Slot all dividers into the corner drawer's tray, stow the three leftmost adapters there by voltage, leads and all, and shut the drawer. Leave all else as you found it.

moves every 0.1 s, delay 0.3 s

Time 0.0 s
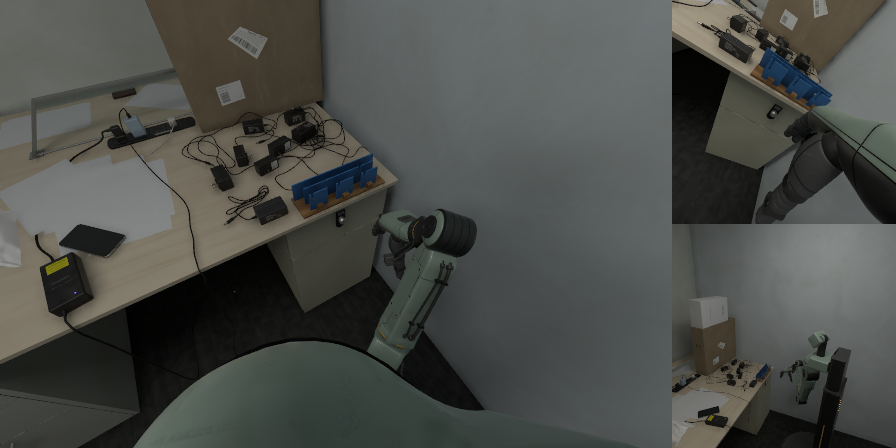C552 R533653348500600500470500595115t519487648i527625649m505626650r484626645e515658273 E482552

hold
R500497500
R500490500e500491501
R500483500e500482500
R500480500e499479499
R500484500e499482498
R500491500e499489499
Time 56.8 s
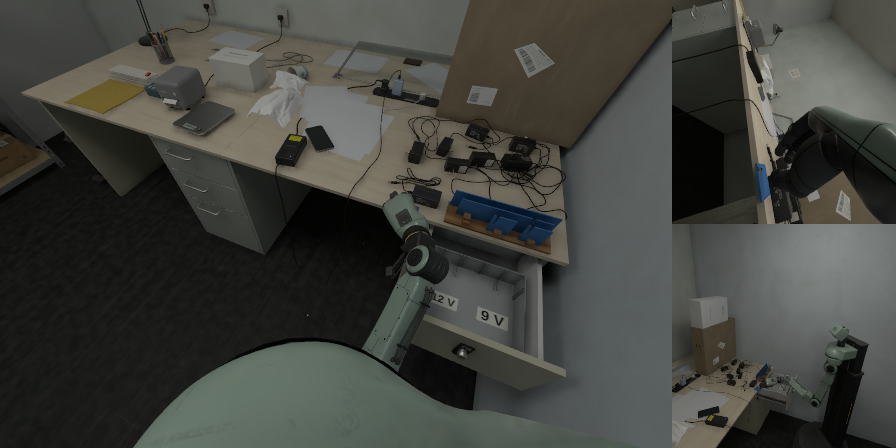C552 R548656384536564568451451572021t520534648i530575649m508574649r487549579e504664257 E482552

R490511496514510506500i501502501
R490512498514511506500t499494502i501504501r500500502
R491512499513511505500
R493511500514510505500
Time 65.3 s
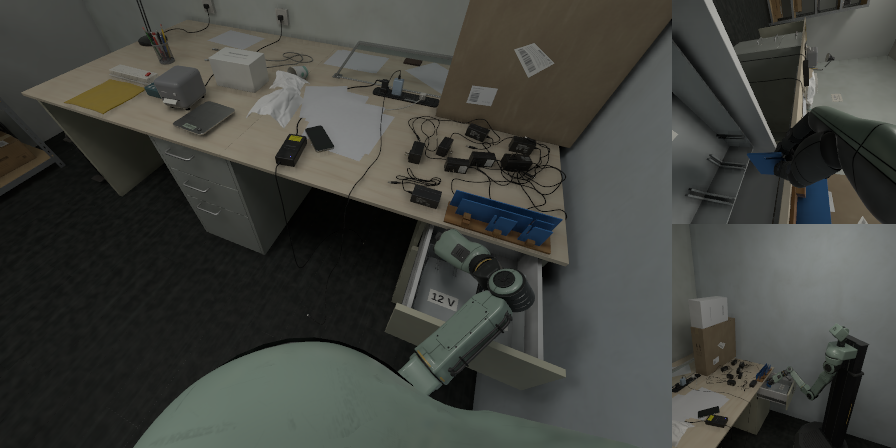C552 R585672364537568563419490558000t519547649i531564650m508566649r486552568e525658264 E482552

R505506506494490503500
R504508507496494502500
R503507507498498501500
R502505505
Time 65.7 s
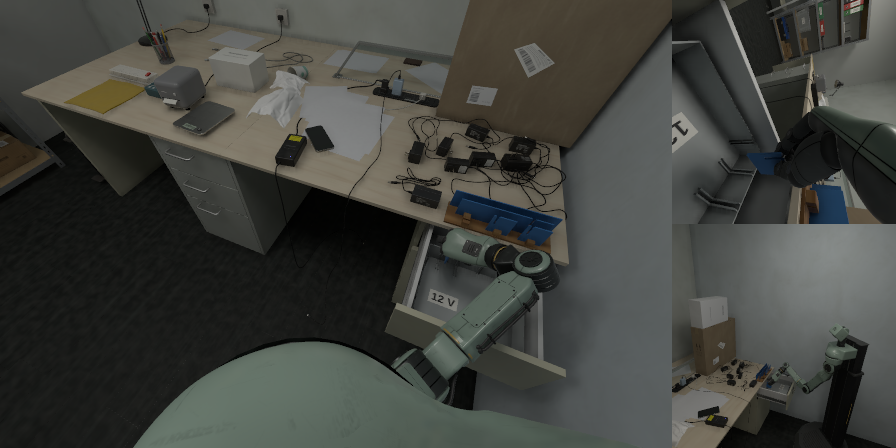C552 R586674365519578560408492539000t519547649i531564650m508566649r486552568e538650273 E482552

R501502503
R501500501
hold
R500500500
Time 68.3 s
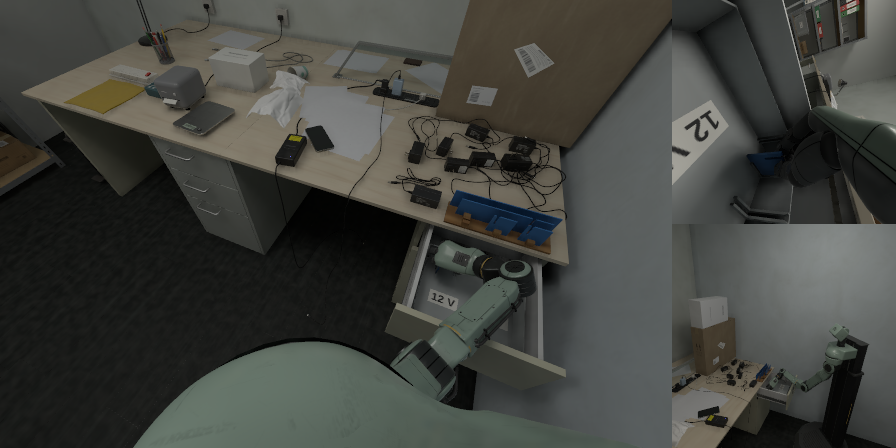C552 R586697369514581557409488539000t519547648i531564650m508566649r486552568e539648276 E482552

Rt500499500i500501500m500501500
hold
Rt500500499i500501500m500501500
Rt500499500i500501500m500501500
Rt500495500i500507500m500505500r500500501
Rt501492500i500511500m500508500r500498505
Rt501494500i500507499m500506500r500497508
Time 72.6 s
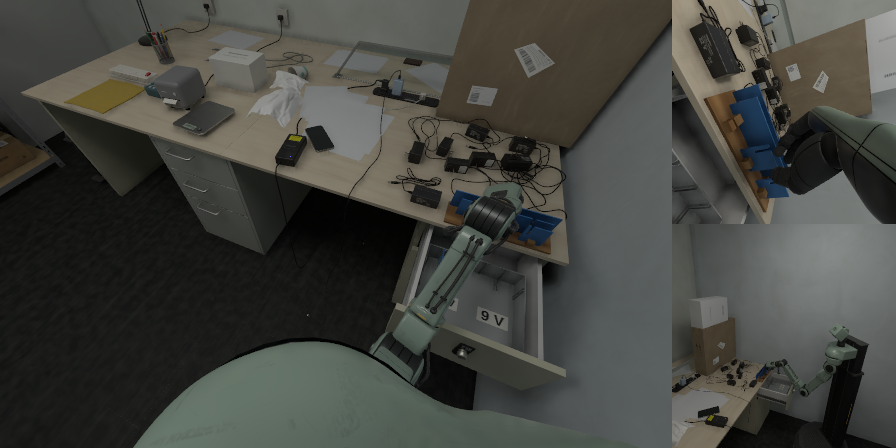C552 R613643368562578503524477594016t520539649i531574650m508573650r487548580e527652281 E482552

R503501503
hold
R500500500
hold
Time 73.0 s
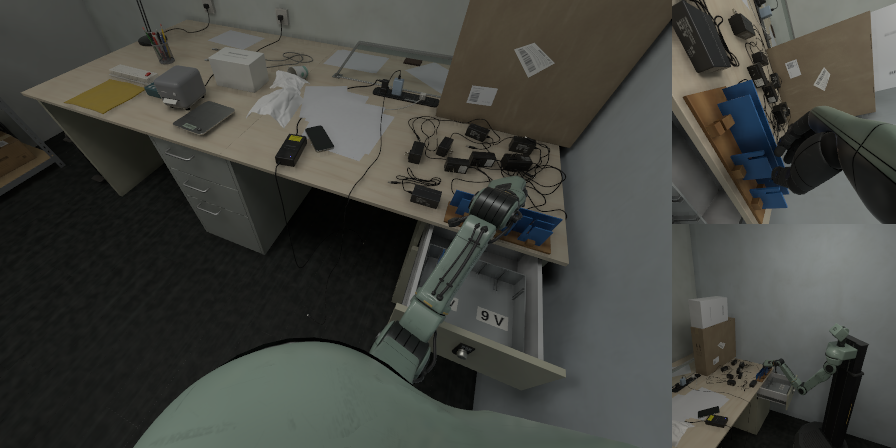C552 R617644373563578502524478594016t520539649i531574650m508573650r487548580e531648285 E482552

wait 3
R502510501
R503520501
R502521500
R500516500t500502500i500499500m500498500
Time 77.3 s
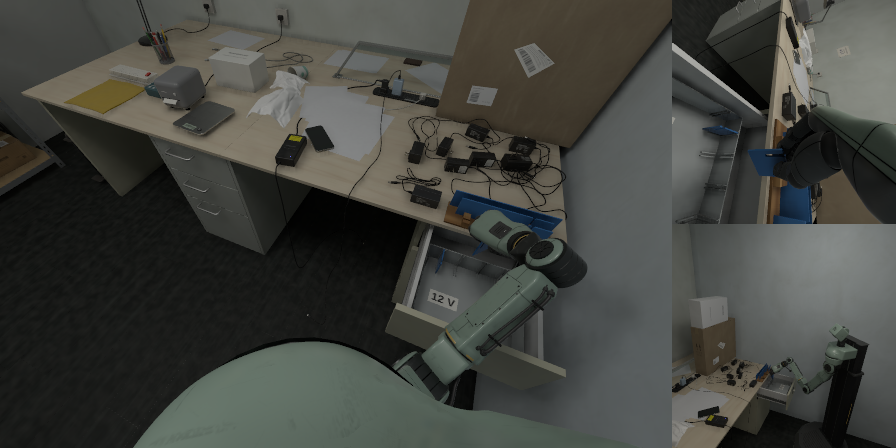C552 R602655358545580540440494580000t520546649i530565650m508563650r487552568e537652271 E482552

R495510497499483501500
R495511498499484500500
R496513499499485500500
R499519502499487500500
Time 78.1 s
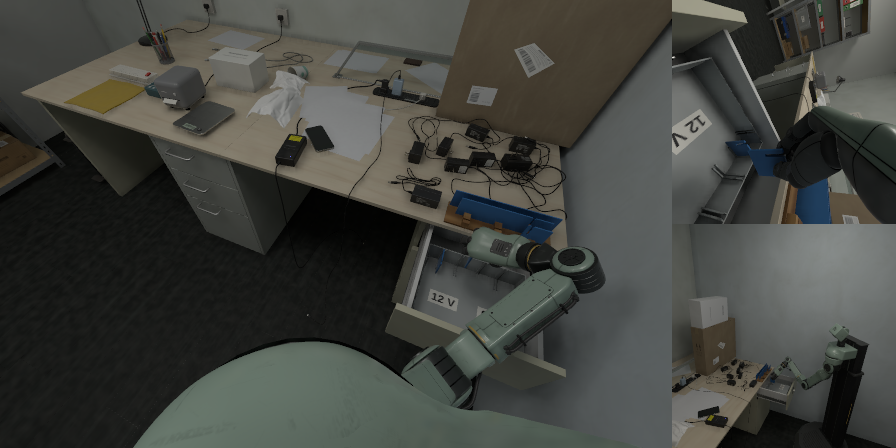C552 R597666356520580556409494541000t520546649i530565650m508563650r487552568e546646273 E482552

R503509508
R502504504t500517494i499493497m500492496
hold
hold
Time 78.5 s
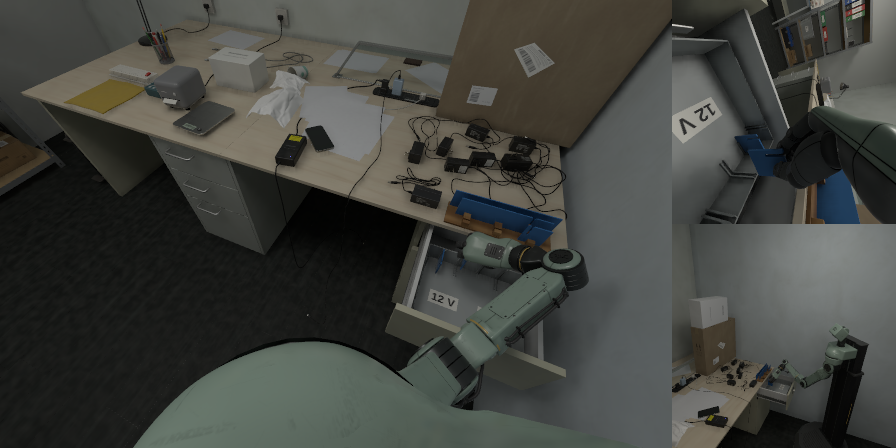C552 R599677362517581557407494537000t520546649i530565650m508563650r487552568e548643276 E482552

hold
hold
hold
hold
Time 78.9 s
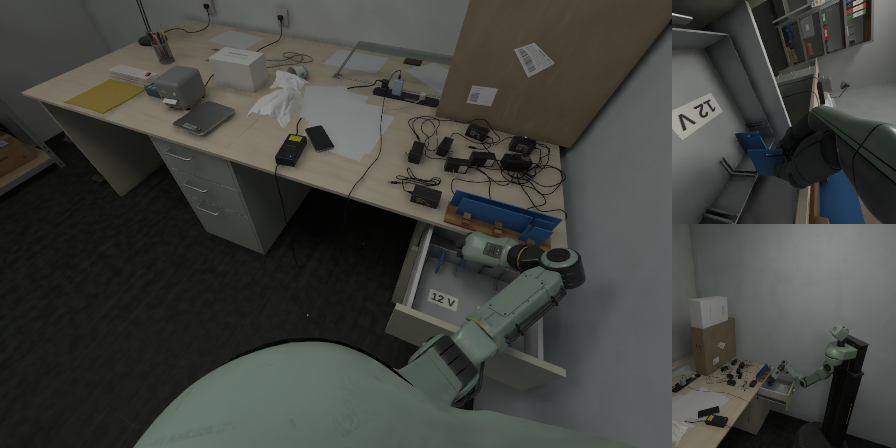C552 R599678363518580557407494537000t519546649i531565649m509563650r487552568e548643277 E482552

R499502500500497498500
R499504500500495496500
R499505500500496497500
R499506500
R500508501
R501509501
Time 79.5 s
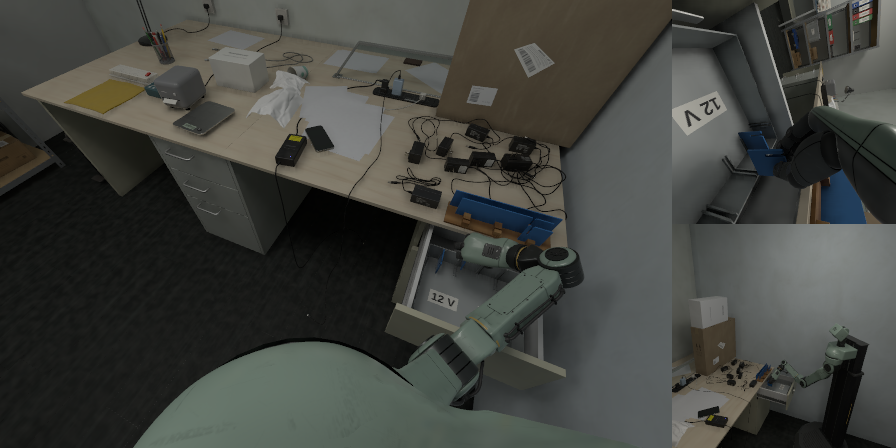C552 R599679363518580557406498533000t519546649i531565649m509563650r487552568e548643277 E482552

R502510500
R503513499
R502517499
R501520500
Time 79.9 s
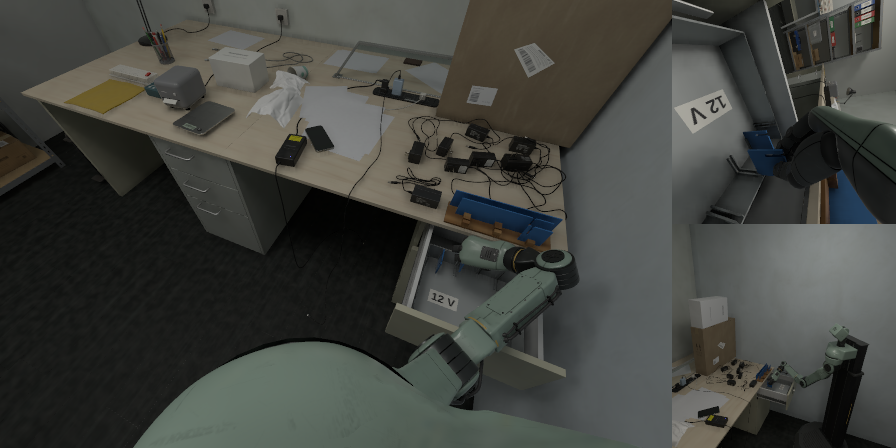C552 R599683363518580558405498532000t519546649i531565649m509563650r487552568e548643278 E482552

R500520500
R499518499
R500514499
R500510499
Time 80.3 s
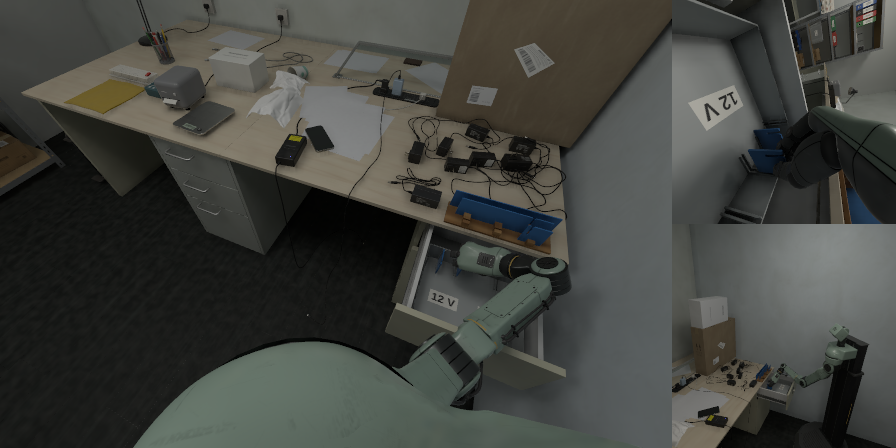C552 R600690363518580558405498532000t519546649i531564649m509563650r487552568e549642278 E482552

R500505500
hold
hold
Rt500513496i499495498m499494497
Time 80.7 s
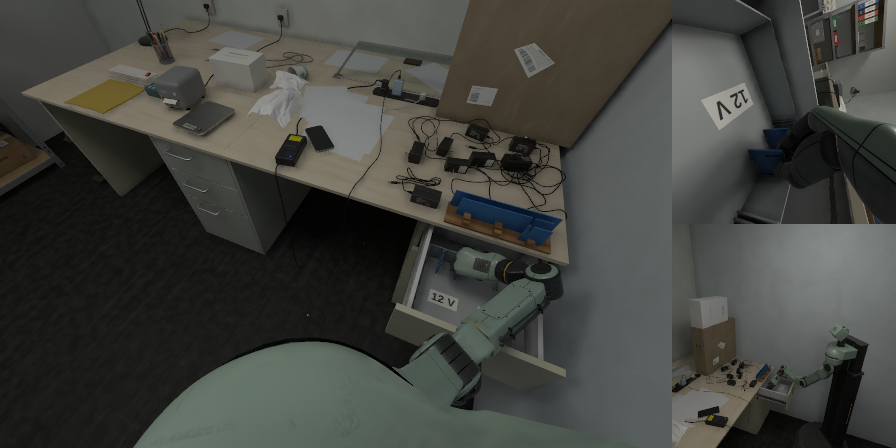C552 R600697363518580558405498532000t519546649i531564649m509563650r487552568e549642277 E482552

Rt500504499i500498499m500498499
Rt500499500i500501500m500501500
hold
Ri500501500m500501500
Rt500499500i500501500m500501500
Rt500497500i500503500m500503500
Rt500493499i500507500m500509499r500499503
Ri500507500r500499506
Rt500497500i500504501m499506500r500499506
R500499500r500499506
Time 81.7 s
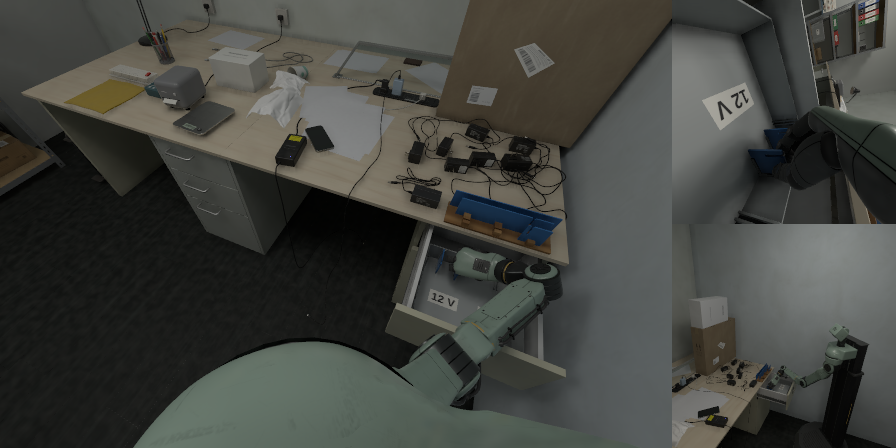C552 R600697363518580558405498532004t520543649i531567649m509565650r487552568e549642277 E482552

R500492499r500498505
R499483498t500501500r500498505
R498473496
R497466493
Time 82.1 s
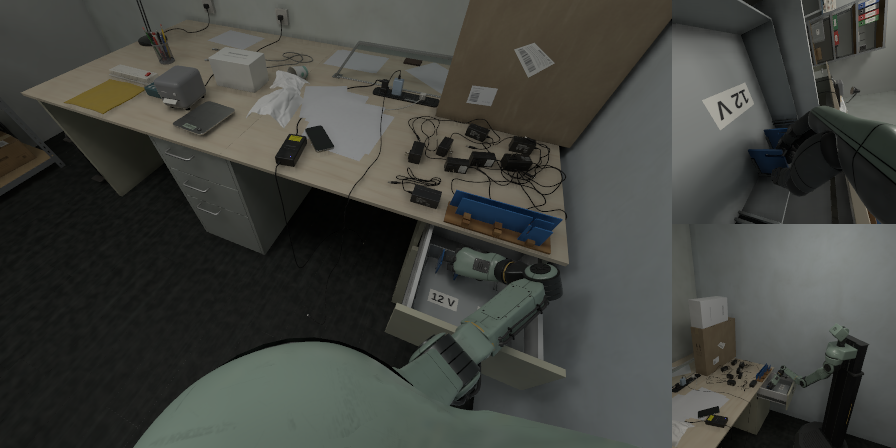C552 R600697363518580558405498532017t519538649i531573650m508574650r487550574e549642277 E482552

R497462489501502500500
R497463487501504500500
R500469490501508501500
R504477494502512502500
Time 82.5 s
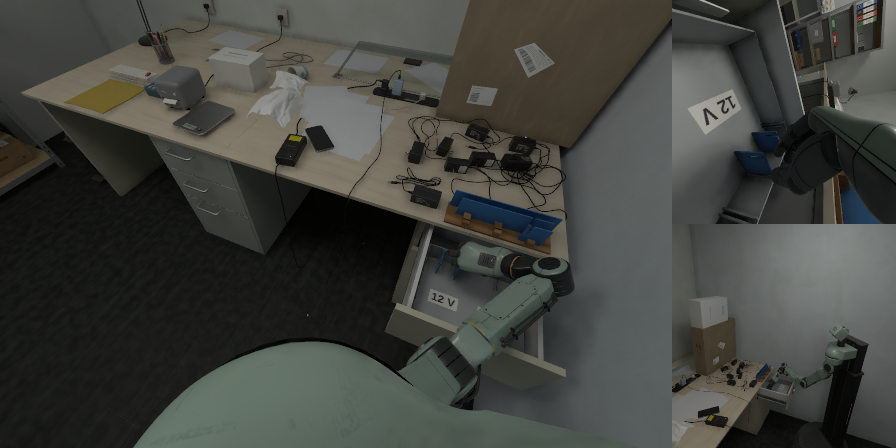C552 R599685361518580558405498532016t519538649i531573650m508574650r487548579e547644276 E482552

R508482497503514502500
R510484498503516501500
R510486499502517501500
R510487500502517501500
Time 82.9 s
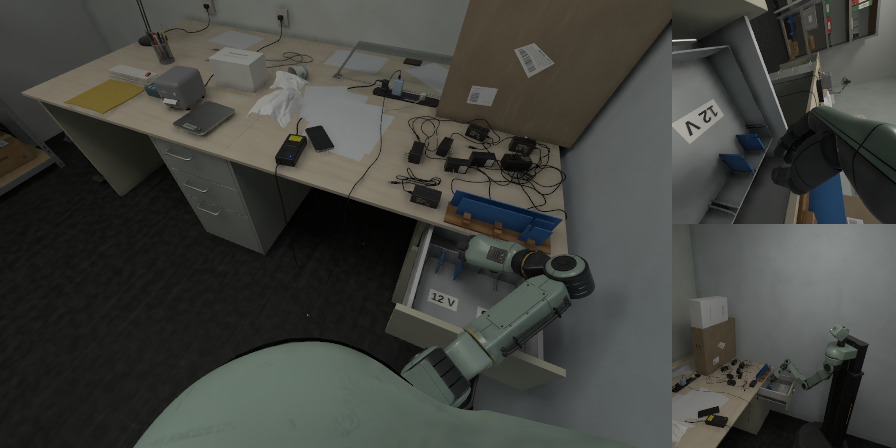C552 R600672357525579556410497544016t519538649i531573650m508574650r487548579e544647272 E482552

R511487500503518501500
R511487500503518500500
R511488500503518500500
R511488500503518501500i500501500
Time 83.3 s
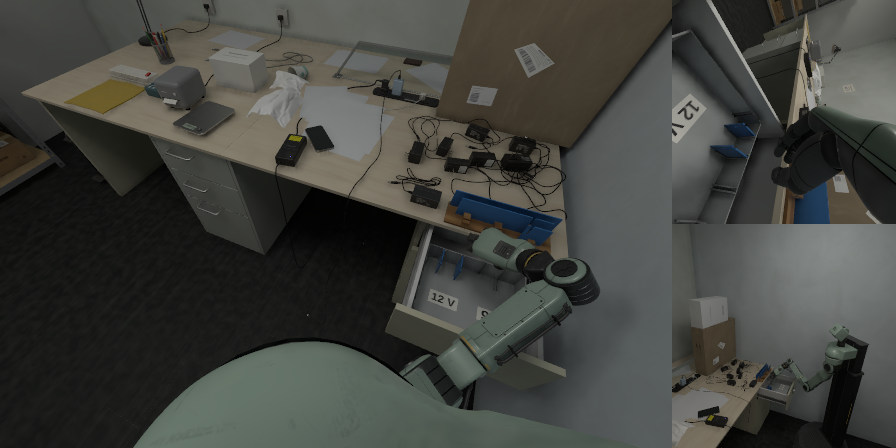C552 R605665356537578551424493565016t519538649i531573650m508574650r487548579e541650269 E482552

R511488500503517501500
R511488500502518501500
R511487500502518500500
R511486501503518500500
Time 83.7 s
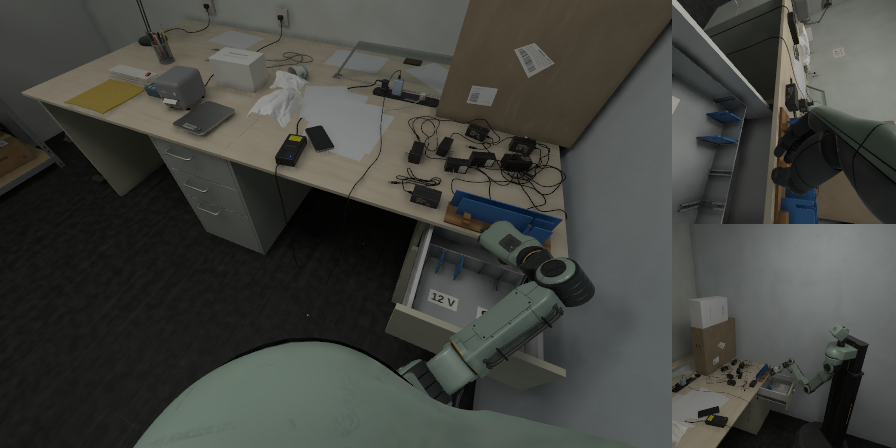C552 R610660356548576543443490581016t519538649i531573650m508574650r487548579e537653268 E482552

R512487501503518501500
R512488501502517501500
R512487501502518500500
R512487501502518500500
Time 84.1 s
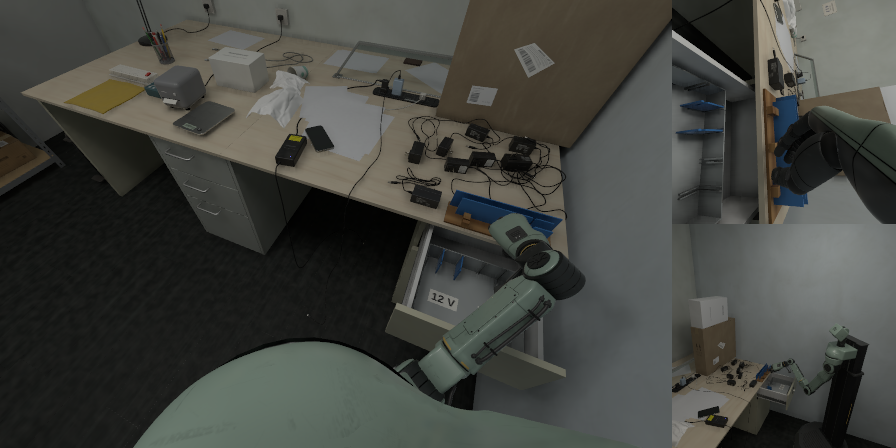C552 R616654355558576530471485595017t519538649i531574650m508574650r487548579e534654268 E482552

R512487502503517500500
R514488504503516500500
R517490507502515500500
R518493511501513500500
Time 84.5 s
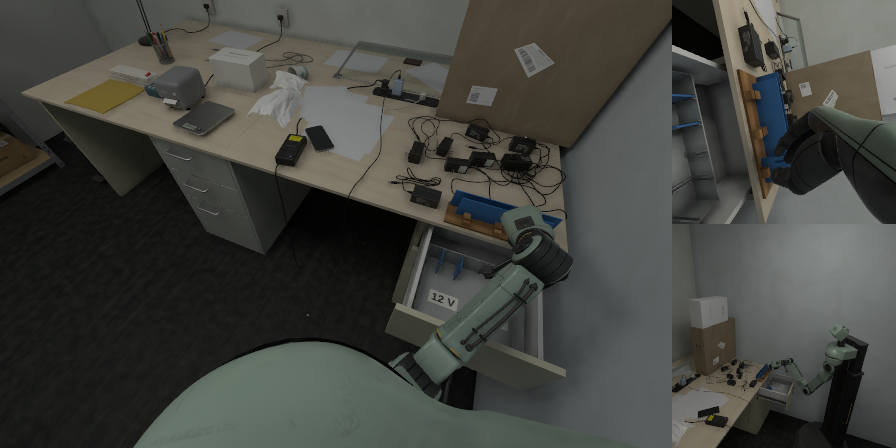C552 R621649355562576517495482598017t519538649i531574650m508574650r487548579e533653272 E482552

R520496515501508500500
R520500518500503500500
R516502516
R510502511
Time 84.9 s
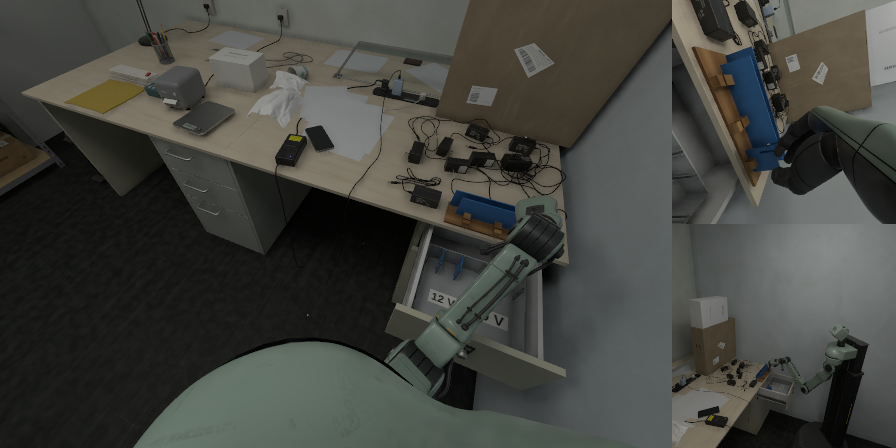C552 R630644357564577504521478595017t519538649i531574650m508574650r487548579e536650278 E482552

R505501506
hold
hold
hold
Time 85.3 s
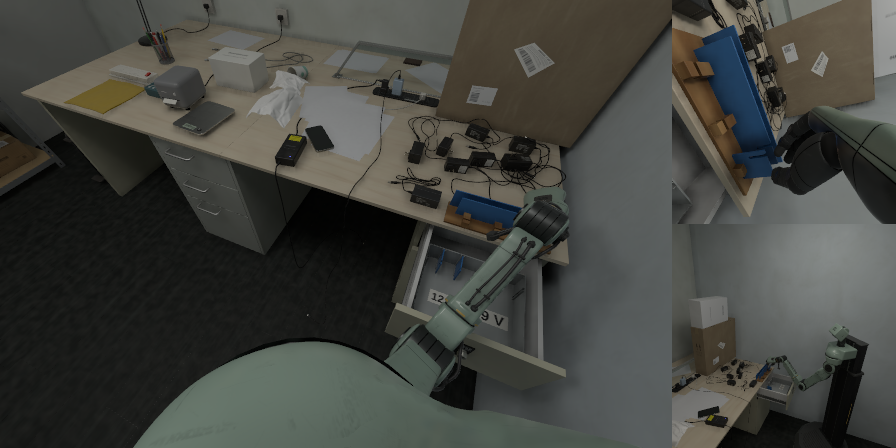C552 R636644363564577501524478595017t519538649i531574650m508574650r487548579e540645283 E482552

hold
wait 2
R503510500
R505520501
R503521501
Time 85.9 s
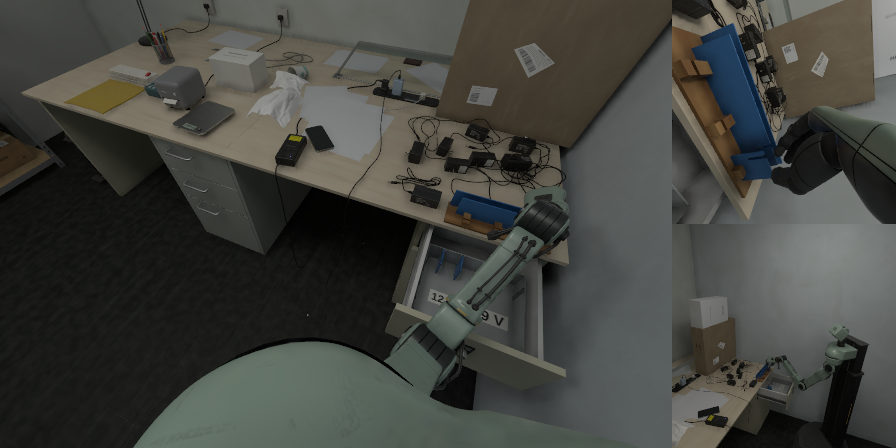C552 R637644364564577502523478595017t519538649i531574650m508574650r487548579e541645283 E482552

R501515500t500502500i500497500m500498500
R500508500t500505500i500494500m500495500
R500503501i500494500m500495500
Rt500505500i500493500m500495500
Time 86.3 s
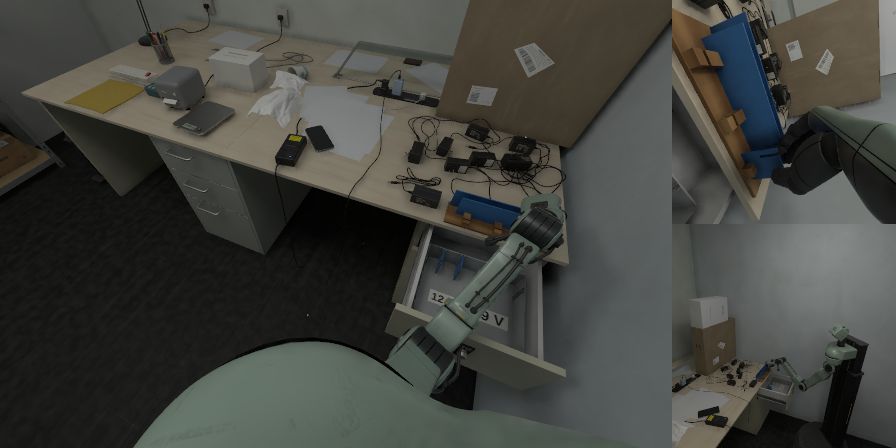C552 R639651364564577502524478595016t519538649i531573650m508574650r487548579e540646282 E482552

Rt500504500i500493500m500495500
R500500500t500504500m500495500
Rt500499500i500497499m500494500
Rt501506498i499496498m500498498
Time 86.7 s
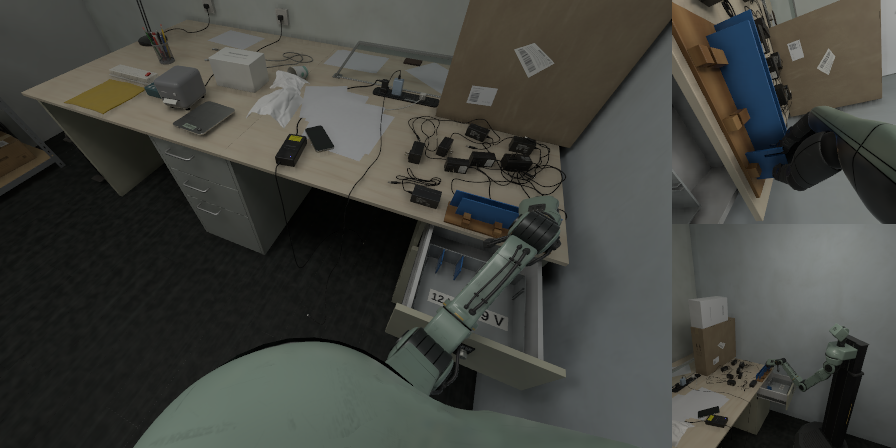C552 R639653365564577502523478595004t520544649i531566651m508568650r487548579e539646281 E482552

Rt501513495i498493497m500496497r500500497
Rt502519493i498492497m499496496r500500496
R500497501497503501500t502517494m499494497
R500494502494505503500i498491497r500500497
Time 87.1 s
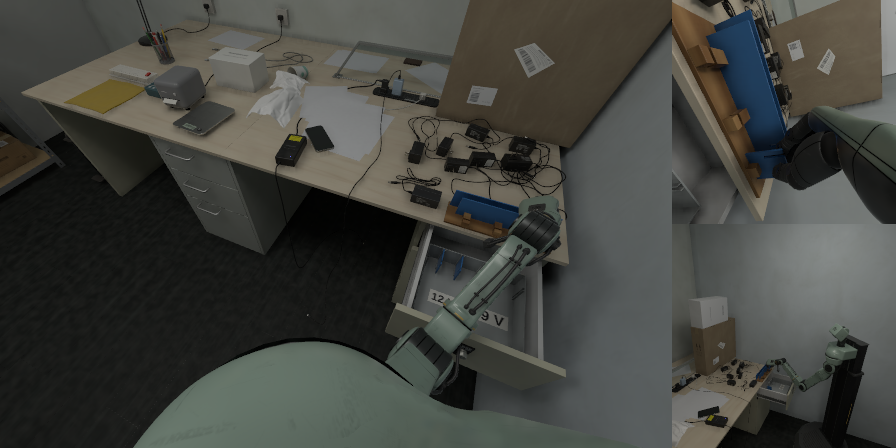C552 R639653365564577502523478595001t520544649i531563650m508565650r487548579e539646281 E482552

R501490503492506504500r500500497
R501487502492506503500r500500497
R500483501495504502500r500501497
R499483498r500501497
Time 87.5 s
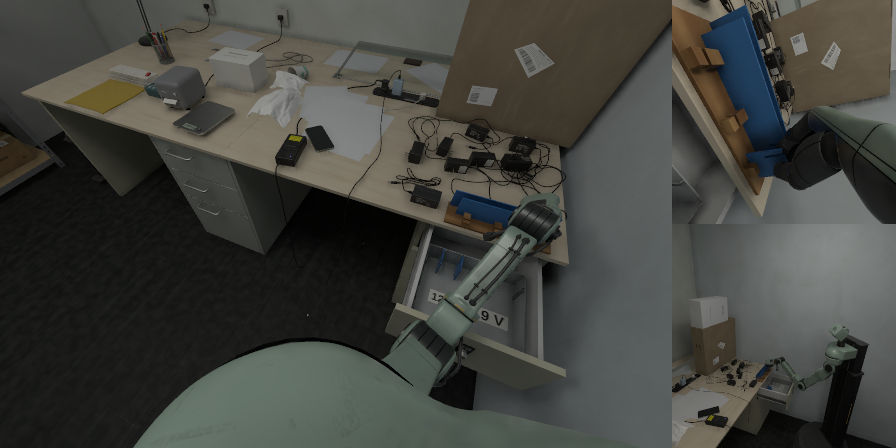C552 R639651365562579494529485595000t519546648i531563650m508565649r487549575e541644284 E482552

R495487490
R491495481500499500500r500501497
R490500478499494500500
R491502481499489499500
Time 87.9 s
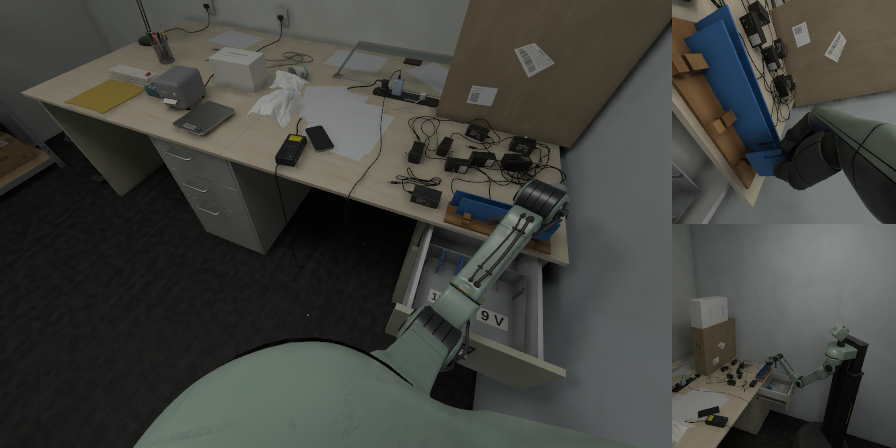C552 R639645365559579486534491594000t519546648i531563650m508565649r487549571e544639290 E482552

R492505485499487499500r500502499
R493507488498485500500
R494507491498483500500
R495508492498483500500
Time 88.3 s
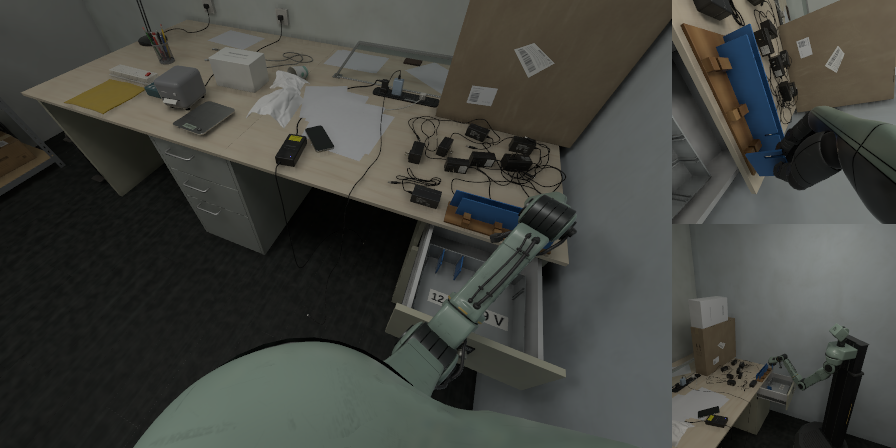C552 R634644356561579493522492597000t519546648i531563650m508565649r487550568e541644283 E482552

R496508492499483500500
R496508492499483500500
R495508493498483500500
R495508493498483500500
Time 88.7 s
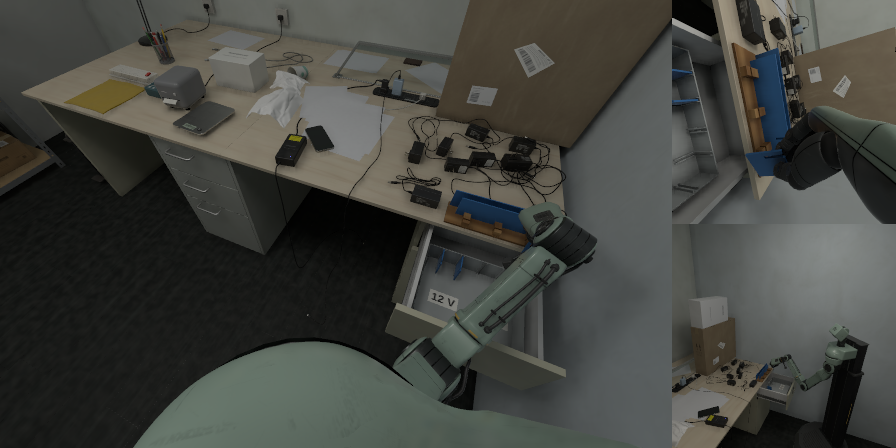C552 R632648352562578506497494600000t519546648i531563650m508565649r487552568e542647277 E482552

R496508492498483500500
R496508492498482500500
R496508493498483500500
R497508494498483500500
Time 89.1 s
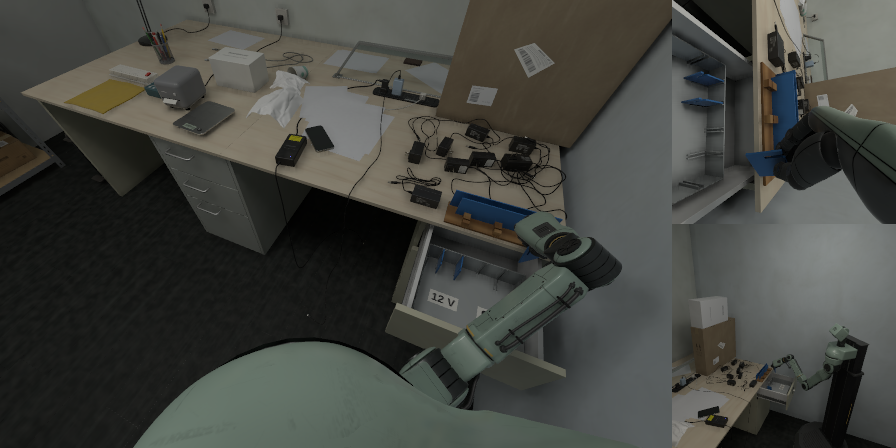C552 R629651350560578520471497596000t519546648i531563650m508565649r487552568e544647272 E482552

R497508494499483500500
R497509493499484500500
R496509494498484500500
R497509495498483500500
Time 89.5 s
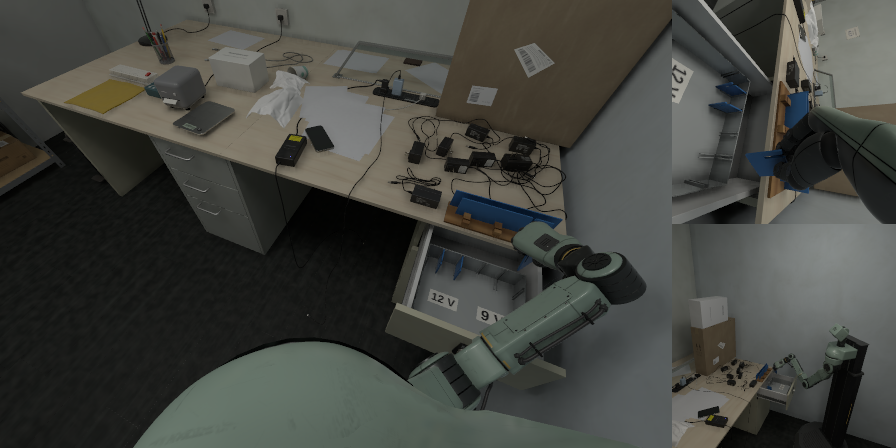C552 R627655347553578533447500585000t519546648i531563650m508565649r487552568e548646270 E482552

R497510495498484500500
R497511495498485500500
R498511496498485499500
R498514498498486500500
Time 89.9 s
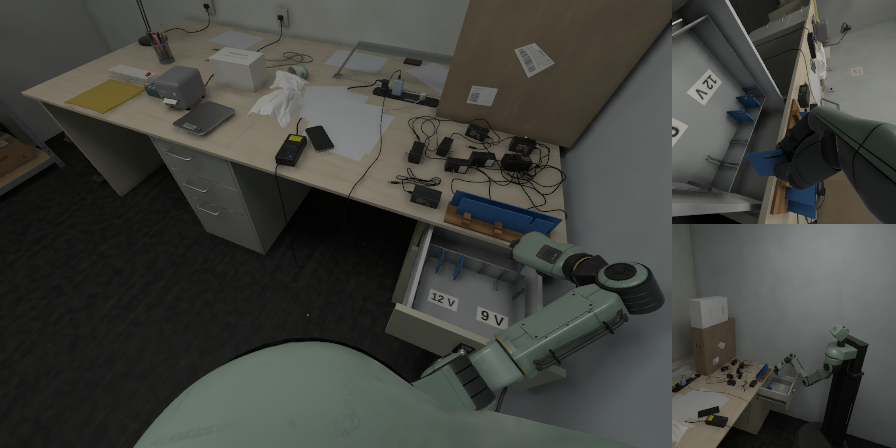C552 R625659345544578544427502568000t519546648i531563650m508565649r487552568e553643269 E482552

R500520502498488500500
R503525506499491500500
R505526511499496500500i497491496
R506525514
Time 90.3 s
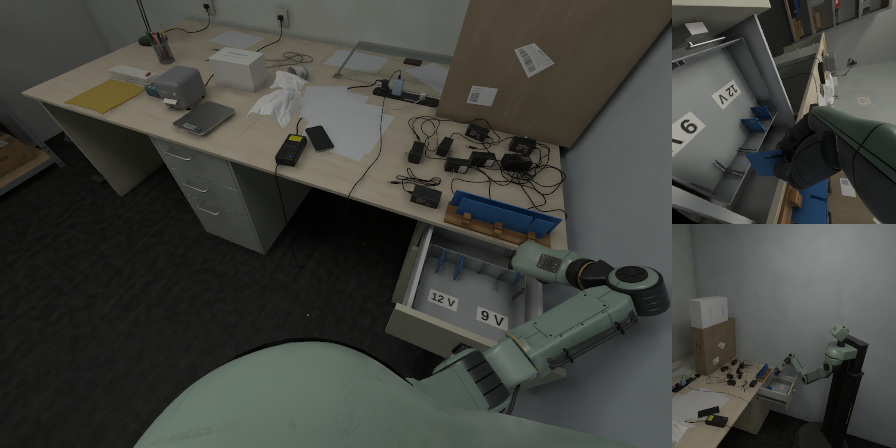C552 R624665344534579551414504550000t519546648i531563650m508565649r487552568e557639270 E482552

R505517513
R503509509
R501503504
hold
